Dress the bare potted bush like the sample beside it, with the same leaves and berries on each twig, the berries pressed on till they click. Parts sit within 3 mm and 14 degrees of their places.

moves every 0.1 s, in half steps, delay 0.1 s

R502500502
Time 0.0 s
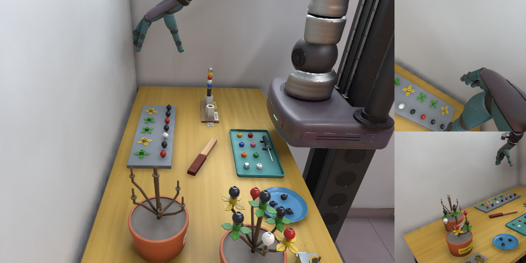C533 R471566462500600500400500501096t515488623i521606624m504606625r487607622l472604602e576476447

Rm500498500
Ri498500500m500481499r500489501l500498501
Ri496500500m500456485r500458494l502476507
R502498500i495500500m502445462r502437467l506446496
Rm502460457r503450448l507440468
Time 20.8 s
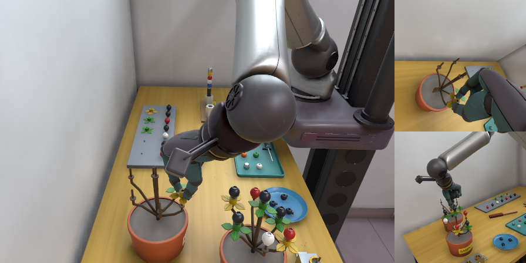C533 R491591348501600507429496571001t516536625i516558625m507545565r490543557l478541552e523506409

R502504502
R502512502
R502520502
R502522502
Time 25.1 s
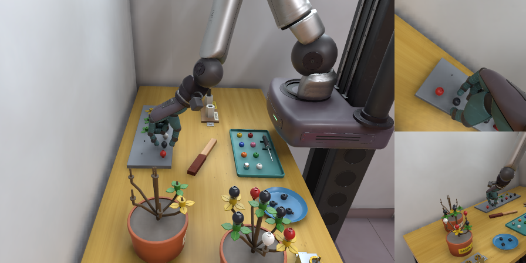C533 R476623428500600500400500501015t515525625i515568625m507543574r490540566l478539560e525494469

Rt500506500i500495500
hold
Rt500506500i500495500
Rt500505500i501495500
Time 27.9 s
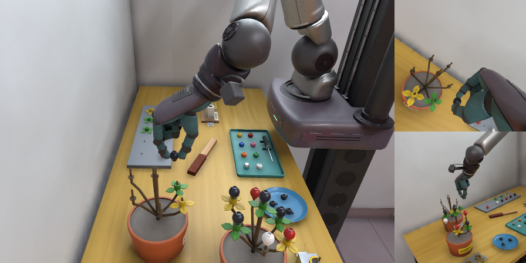C533 R487587366500600500400500501005t515533624i516561626m506545563r490543556l478542551e535486442

R509532468t501507498m500499502l501499501
R504528492i501494498
hold
hold
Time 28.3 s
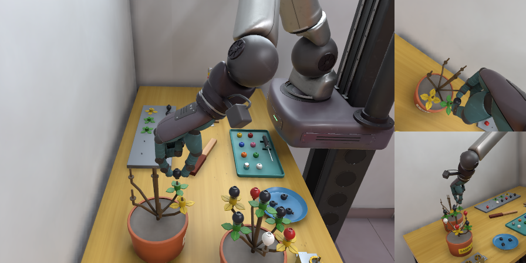C533 R488591360500600501400500501005t515533624i516561625m506544565r490543557l479541552e530490435

hold
R502500500498500504500
R504502500498500508500
R506508500498500508500
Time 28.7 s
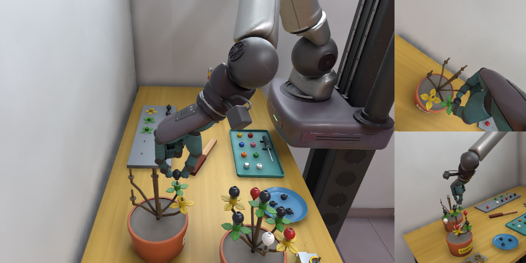C533 R488591360499600500400499501005t515533624i516561625m506544565r490543557l479541552e530490435

R506514500
R502512502
hold
hold
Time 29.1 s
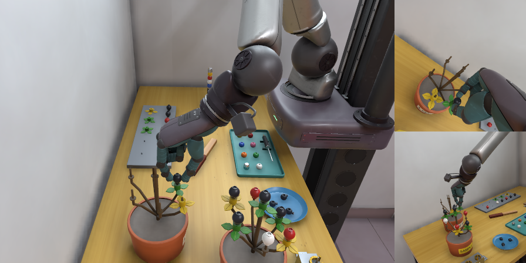C533 R488594360496600499400496501005t515533624i516561625m506544565r490543557l479541552e530490433

R502500502
hold
hold
R502502502t501511497i501489497r500499501l500500501
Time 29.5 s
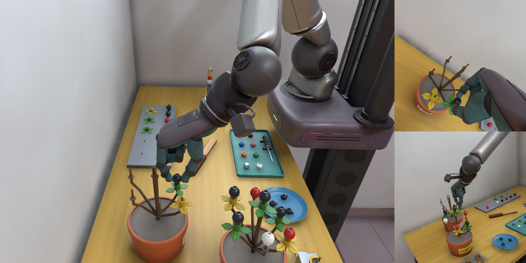C533 R488594360496600499400496501005t515533624i516561625m506544565r490543557l479541552e530491433

R502506502t502517495i502484494r500499500
R502510502m500501499r500500499l500501499
R502512502t502520493i503480492m500501498
R502514502t503524491i504477491
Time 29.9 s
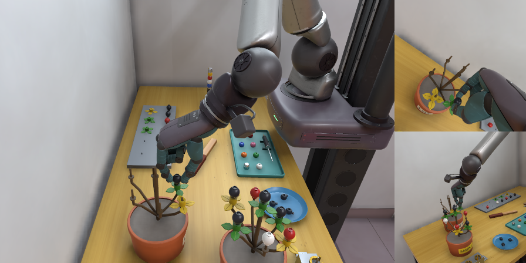C533 R488594360496600499400496501004t516534624i516560625m506545564r490542557l478541552e529491433

R502516504t503527489i505475489r499501499
Rt504530487i505472487
Rt504533485i504469484
Rt505534484i506467483
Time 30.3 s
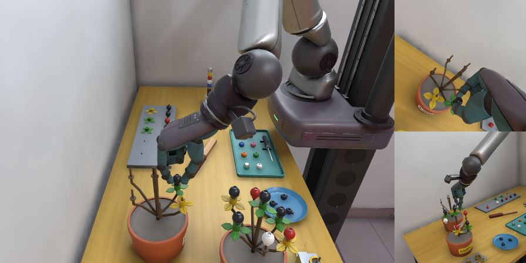C533 R488595359495600499400495501003t515535624i516559625m506545563r490543556l478542551e529491433

hold
Rt506534484
hold
R502508504
R502498504
R502492504
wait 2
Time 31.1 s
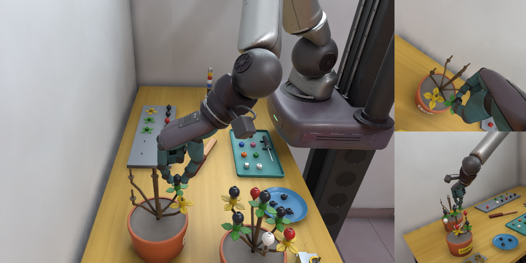C533 R488594359496600499400496501002t515535624i516560625m506545563r489543556l478542551e529491433

R502494504
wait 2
R500496504500500502500t502518494i502482493
R500494504t499500500i500499500
R502478502t500498500i500502500
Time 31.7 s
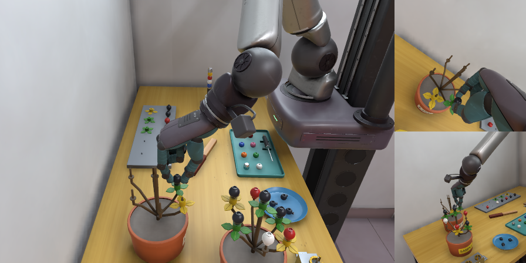C533 R488594360496600499400496501003t516535624i516560625m506545563r489543556l478542551e530490433

R500458508500500500500t500497500i500504500e513488520
R495452534t500493499i500508499m500500502r500499502l500499501
R486464568t500493500i500506500m500501504r500500504l500500503
R481488598500500498500i499503500m500499507r500499504l500499504
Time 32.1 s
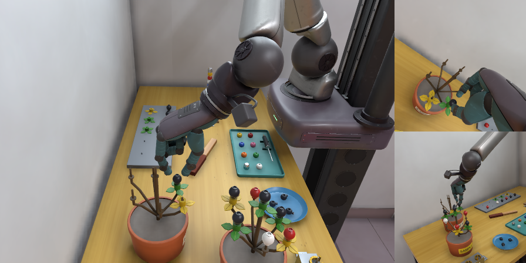C533 R488589361496600499400496501010t516530624i516565625m506545563r490543557l478542551e532488436

R477508613m500500506
R477526621500500496500r501497504l501497504
R474534623m500500502l501498503e533484545
R477542621m500500502r500498503l501499503e523490541
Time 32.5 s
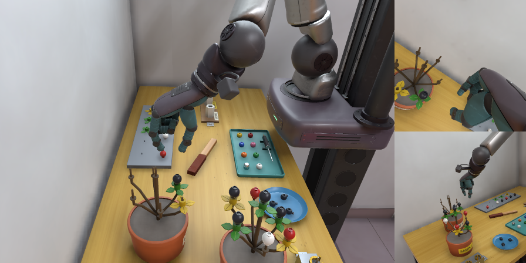C533 R484589379497600499400497501016t515525624i515568625m506545570r490541562l478540556e541483446

R477546619502500498500t500501500r500500502
R477554617502500498500m500500502
R477558613500500498500r500501501l500500501
R481566603500500498500r500501501
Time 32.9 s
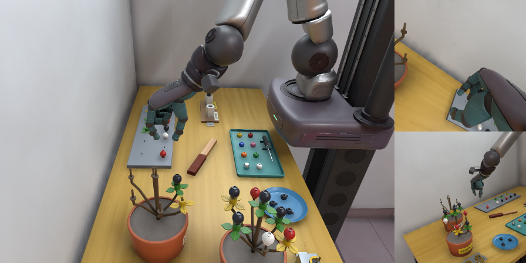C533 R479597399498600500400498500016t516526624i515568625m507545572r490540565l479539559e544482452

R483570590500500498500m500499501
R490570564
R493564538
R499544518
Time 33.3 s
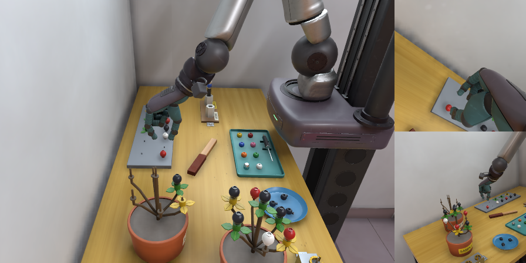C533 R476609415500600500400500500015t516526624i515568625m507544574r490540566l478539560e537485456

hold
hold
hold
hold
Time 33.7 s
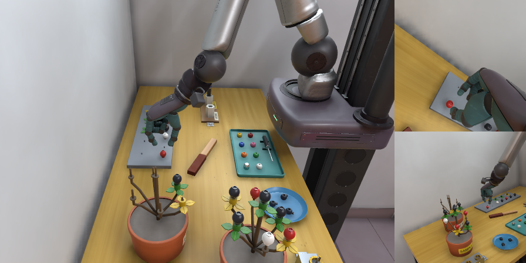C533 R476615417500600500400500500015t516526624i515568625m507543574r490541566l478539560e532488458

R500518500
R500538500
R500548502
R502540502
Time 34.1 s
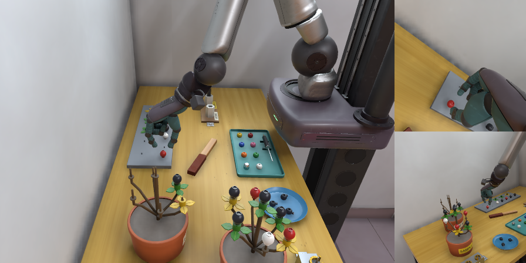C533 R476617417500600500400500500015t516526624i515568625m507543574r490541566l478539560e528490458

R502524502
hold
hold
hold
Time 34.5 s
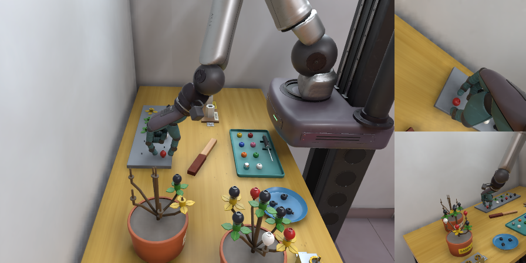C533 R476623417500600500400500500015t516526624i515568625m507543574r490541566l478539560e522495460

Rt499505500i500495500
hold
Ri500495500
Rt500504500i500495500
Rt500504500i500495500
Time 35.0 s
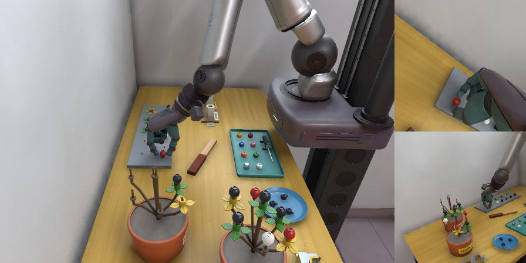C533 R475623417500600500400500500008t515530624i515563625m507543574r490541566l478539560e522495460

Rt500499500
Rt501505498i501495498
Rt501511496i502490496m500500497r500500497l501501498
R502498500t502516495i502487495
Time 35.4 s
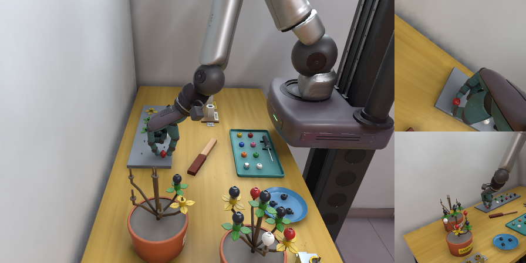C533 R475623417499600500400499500006t515530625i516560626m507543574r490541566l478539560e522495460

R502490500m500500497r500500497l501500497
R504478500m500500497r500500497l500500497
R508456496t501509498i501492498m500500497
R514440488500502500500t501505499i501495499m500500497r500500497l500500498
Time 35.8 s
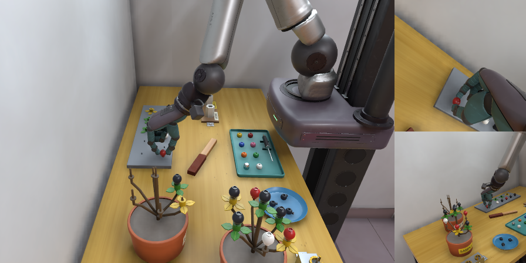C533 R476622417499600500400499500004t515532624i516560625m507544570r490540562l479539556e524494459

R529424467500504500500m500500497r500500497l500501498
R546418443500506500500m500500497
R556420422500506500500r499501499
R561426410500508498500
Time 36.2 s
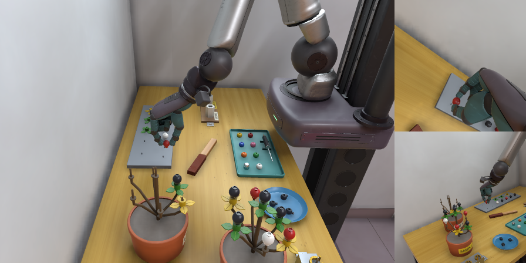C533 R479610412499600500400499502005t515532624i516560626m507544566r491540559l479540554e537485455

R559434400500508498500t501507498i501493498m500501499r499501499l500501499e539484473
R553438393500510498500t501509497i501492497m500501498l500501498e517494476
R545444387500510498500t501510497i501490497r500501498e491504472
R537448381498510500500t501511497i501489496e473510463
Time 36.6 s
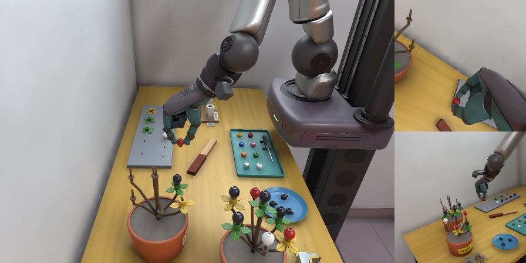C533 R489598395499600500400499507005t515532624i516560625m507545565r490541558l478541552e545481449

R526452377498508500500t501513496i502488496m500500499r500501499e455520453
R516456374500508500500i502487495r500501499e446528444
R504460374500508500500e438536434
R494468374500508500500i502488496
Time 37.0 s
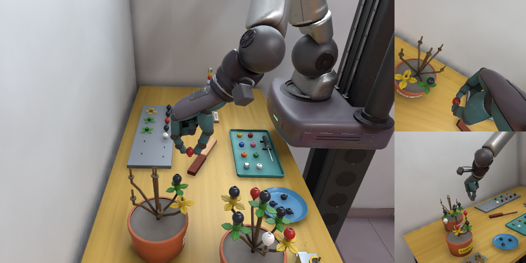C533 R494589374499600500401499513005t515532624i516560625m507545563r490542556l478541551e539484442

R485480384500508500500t502514496
R481494397t502511497i502490497
R486514430498504500500t501510497i501491497l500500499
R493530464t501505499i501495499
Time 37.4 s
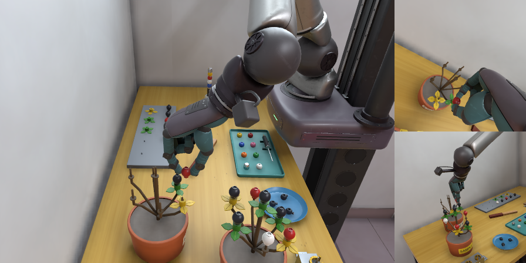C533 R492586353500600501401500517005t515533624i516560625m507545563r490543556l478541551e529492429

R498528490m500500501r500500501l501500500
Rl501500501
R502504502l501500502
hold
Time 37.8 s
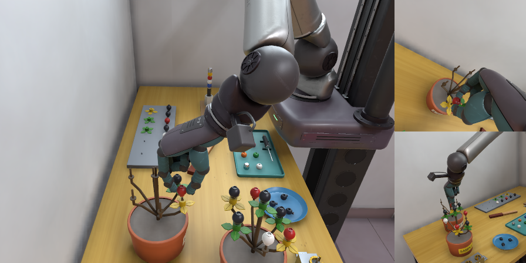C533 R491590348500600500402500518006t515532624i516561626m507545564r490543557l478541551e526495424

hold
hold
R502500504
R502502506500500502500
R502508506
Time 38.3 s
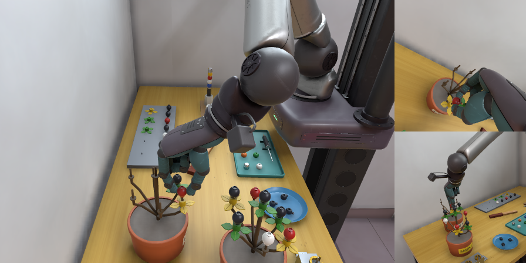C533 R491590348500600500402500518006t515532624i516561626m507545564r490543557l479541552e526495424

R502514504
R502512502
Ri500494498m500500501r500499501
R502500502
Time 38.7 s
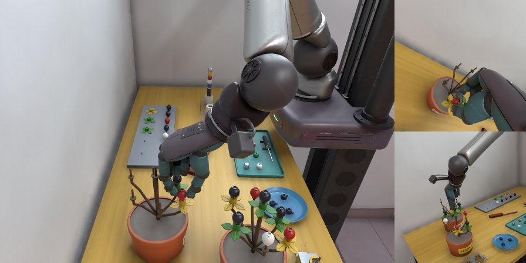C533 R491592349499600500402499518006t515532624i516560626m507545564r490543557l479541552e526496423

hold
hold
R502502502t501510497i501491497
R502506502t502516495i503485495r500501499
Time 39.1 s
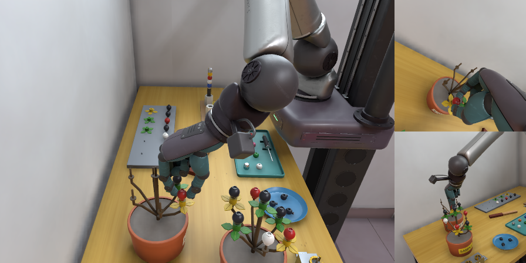C533 R491592349499600500402499518006t515532624i516560625m507545565r490542558l479541553e526496423

R502510502m500500499l500500499
R502512502t502518494i503483494r500501498e490512496
R502516502t502522492i503480492
R502518502t503525490i504477489m500500499l500500499
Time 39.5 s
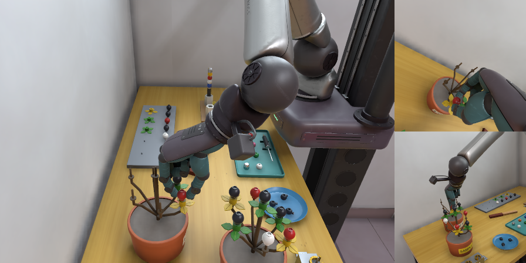C533 R491593349499600500402499518004t515533624i517559625m507545564r490543557l478541552e526496423

Rt504528488i504474487
Rt505531486i506471486
Rt505534484i506469484
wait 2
R500502502t506533484i506468483
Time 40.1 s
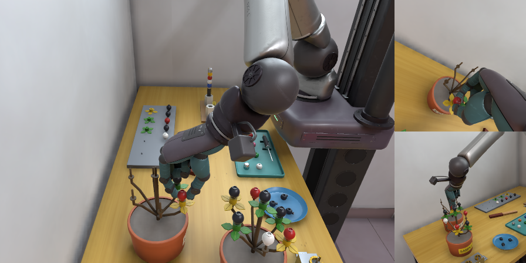C533 R491593349499600500402499518003t514534623i516559625m507545563r490543556l478541551e525497423

R500494502
R500492502
hold
R502494502
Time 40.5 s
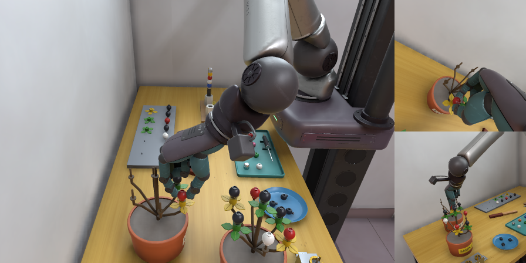C533 R491593349499600500402499518004t514533624i516559625m507545563r490543556l478541551e525497423

hold
R502494502
hold
Rt503518494i503483494
R502498502t500499500i500499500
R502486502t500498500i500502500
R502464502t500496500i499504500
R505452522t500494500i499507500m500500502r500499502l500499501
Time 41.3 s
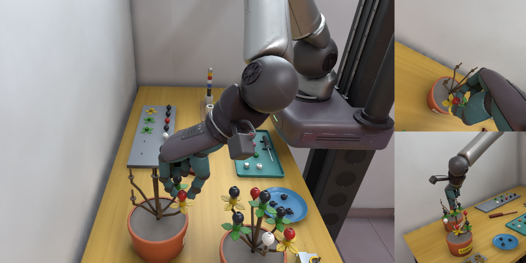C533 R491593349499600500402499518007t515531624i516560625m507545563r490543556l478541551e526496423

R512456560t500495500i499506500m500499505r500498504l501497503
R517474601500498500500m499500506r500499503l501498505e546450575
R518490625m499500506r500499506l501499503e558448586
R516504635500496500500m499500506l500500502
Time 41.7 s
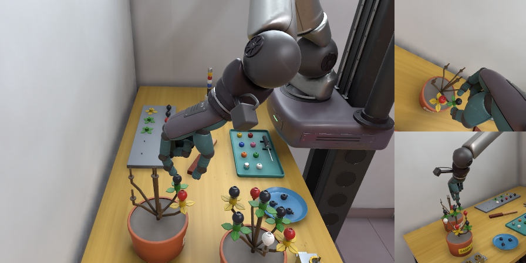C533 R492586357499600500402499518015t515526624i515567625m507544568r490541559l479539554e532490431

R514512638m500499504r500499505l500500502
R508516638502496498500m500500502r500500502
R504518640m500500501r500500502l501500502
R498520638m500500501
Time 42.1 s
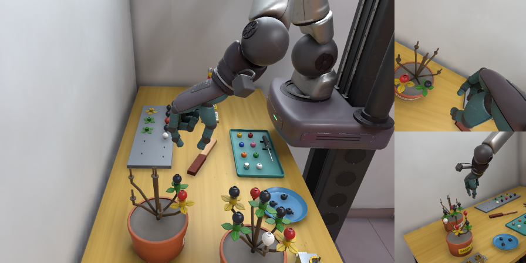C533 R494587380499600499401499516015t515526624i515568625m506543573r490540565l478539557e545481445

R494522638500498500500l500500502
R490524638500496500500
R484526638
R478528635500496500500
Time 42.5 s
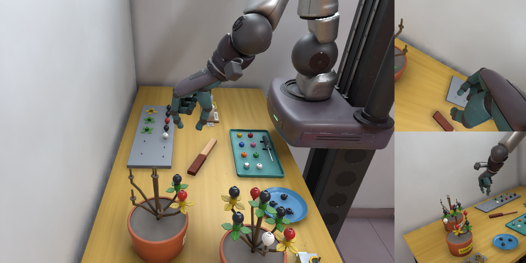C533 R493591403499600500401500514015t515526624i515568625m506543574r490540566l479539559e562477450

R472530633
R468532633
R466534631500498500500
R462536629e455508539
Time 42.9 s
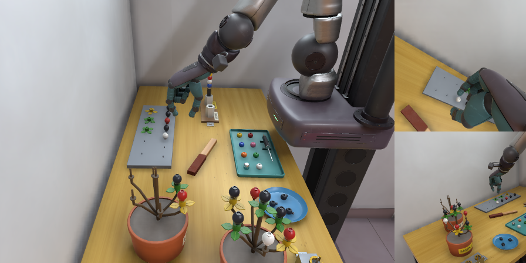C533 R488596426500600500401500512015t515526624i515568625m506543574r490540566l478539559e567477452

R460542625502496500500
R456546621
R455550611
R459554591500498500500
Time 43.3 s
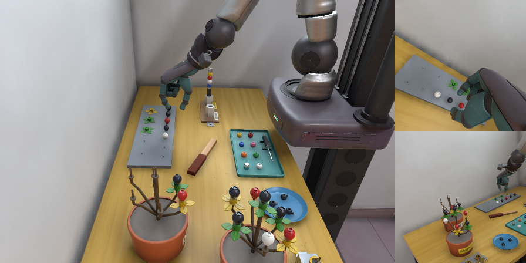C533 R481603448500600500401500510015t515526624i515568625m506543574r490540566l478539559e557479460

R470558565
R483550538500498502500
hold
R498510504
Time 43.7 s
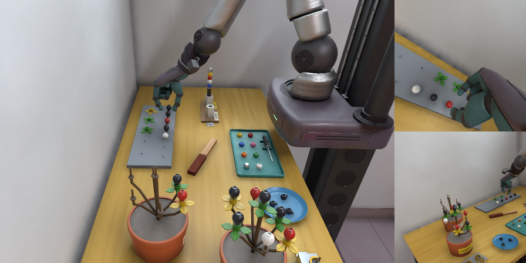C533 R475613461501600499400501509015t515526624i515568625m506543574r490540566l478539559e546486478

hold
hold
hold
R502520500
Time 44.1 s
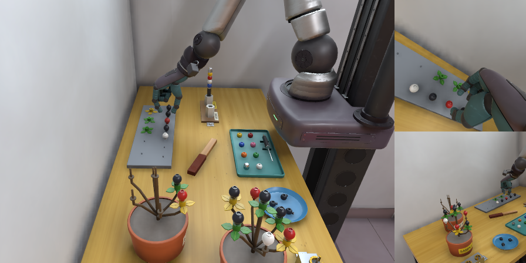C533 R475615461500600500400500509015t515526624i515568625m506543574r490540566l478539559e545488481

R502540500
R502548500
R500540500
R502524500
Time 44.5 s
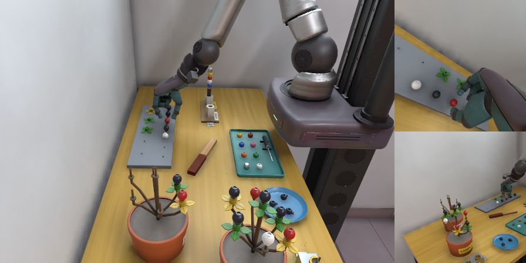C533 R475621461500600500400500509015t515526624i515568625m506543574r490540566l478539559e541492487

hold
hold
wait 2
Rt500504500i499496500
hold
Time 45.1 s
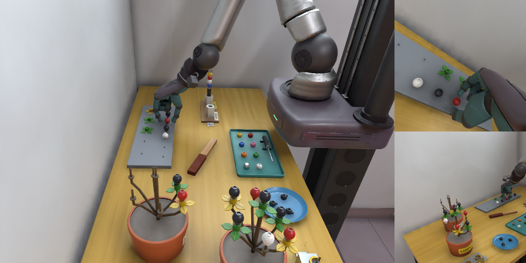C533 R475623461500600500400500509015t515526624i515568625m506543574r490540566l478539559e538496490

Ri500496500
Rt500503500i501495500
Ri500495500
Rt500503500i500495500
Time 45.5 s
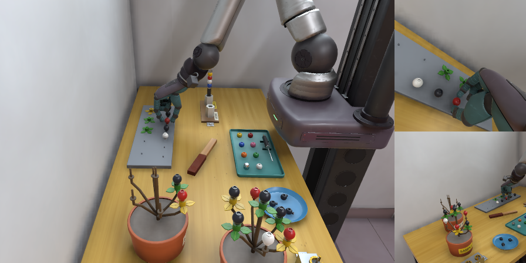C533 R475623461500600500400500509008t515530624i515563625m506543574r490540566l478539559e538496490

Rt500499500i500498500
Rt501504499i501495498r500500499
Rt501510497i502490496m500500497r500500497l501501498
Rt501514496i502487495
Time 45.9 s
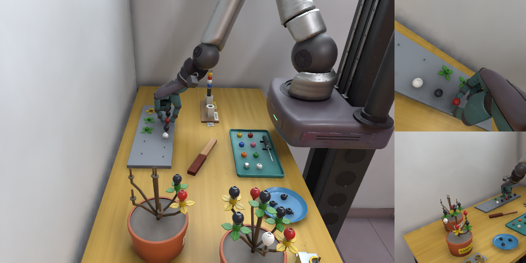C533 R475623461500600500400500509007t515530624i516560626m506543574r490540566l478539559e538496490

R502494500m500500497r500500497l501501497
R502484500m500500497r500500497
R502468496t502513496m500500497l500500498
R502448488m500500497r500500497l500500498
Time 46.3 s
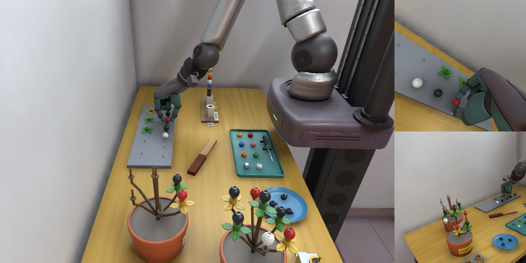C533 R475622461500600500400500509005t514531624i516558625m506544570r490540562l479540556e539495489

R503432468500496500500m500500497l500500498e545438409
R502424440500490500500m500500497r500500497l500501498e549434381
R502424416500486500500e552442371
R503430402500484500500m500500497r500501498l500501498e550454375
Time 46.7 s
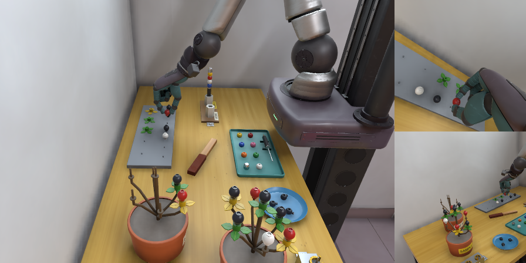C533 R475612457500600500400500507005t515532624i516558625m506544566r491540559l479540554e546486476

R503438398500484500500e547466387
R503448400500484500500e540478417
R503454404498484500500m500501499r499501499l500501499e533488455
R503458404498484500500e522494485
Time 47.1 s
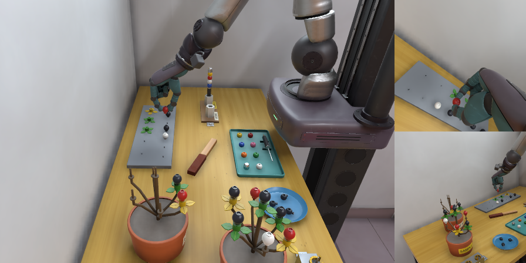C533 R475601440500600501400500498005t515532624i516558625m507544564r491541557l479541552e554479457

R503458394498482500500
R505458382500480500500t503513496r500501499
R506456374500478500500
R506458372500478500500
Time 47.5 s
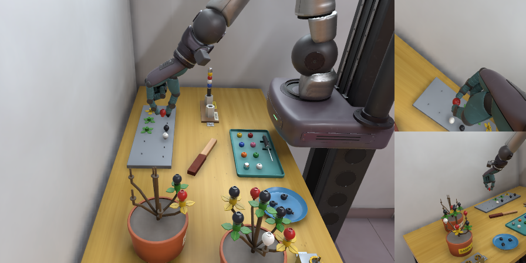C533 R475594422499600500401499487005t515532624i516558625m507545563r490542556l478542551e557478454

R504460372500478498500
R504462370498478500500
R504466370498478500500
R504468370498480500500
